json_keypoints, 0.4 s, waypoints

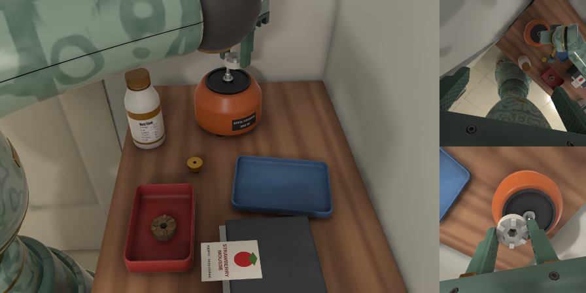R 562 -25 971, -1 -2 -100, -26 97 -1, 39. L 484 135 1420, 7 0 -100, 0 -100 0, 110. Camera 205 -538 1339, 38 61 -69, 84 -54 -1
{"right": {"points": [563.0, -22.9, 1090.7, 570.0, -53.5, 971.2, 554.6, 3.7, 970.3]}, "left": {"points": [475.7, 135.1, 1540.0, 484.0, 69.9, 1420.3, 484.1, 199.9, 1420.2]}}

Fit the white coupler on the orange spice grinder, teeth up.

{"right": {"points": [566.0, 3.6, 1074.0, 571.2, -25.6, 954.3, 559.2, 29.5, 953.6]}, "left": {"points": [475.5, 134.5, 1539.9, 483.8, 69.4, 1420.3, 483.9, 199.4, 1420.1]}}
